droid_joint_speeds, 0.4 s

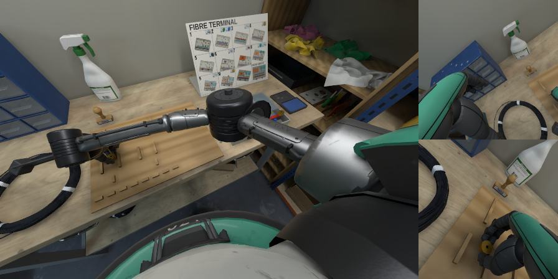R joints 74 -11 -92 78 35 -82 84, 414 227 927, -1 1 -100, 99 16 -1, 21, tips 15 30 124, 24 65 125, 6 65 125, -10 40 66, -21 39 60. L joints 93 86 -40 117 89 -105 37, 361 378 1301, 0 -1 -100, -99 -16 0, 96, tips 15 12 123, 21 -106 124, 4 -106 125, -13 -107 122, -28 -104 102. Torso joints 318. Base. Head -18 52. Camera 95 -23 1363, 54 -19 -82, -30 -95 2

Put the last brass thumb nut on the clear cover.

[0.03, 0.00, 0.04, 0.03, 0.03, -0.05, -0.02, 1.00, 0.006, 0.063, -0.026, -0.004, -0.037, -0.013, -0.002, -0.036, -0.017, 0.000, 0.002, -0.012, 0.001, 0.000, -0.007, 0.00, 0.00, 0.00, 0.00, 0.00, 0.00, 0.00, 0.00, 0.000, 0.000, 0.000, 0.000, 0.000, 0.000, 0.000, 0.000, 0.000, 0.000, 0.000, 0.000, 0.000, 0.000, 0.000, 0.000, 0.000, 0.000, 0.000, 0.00, 0.00]
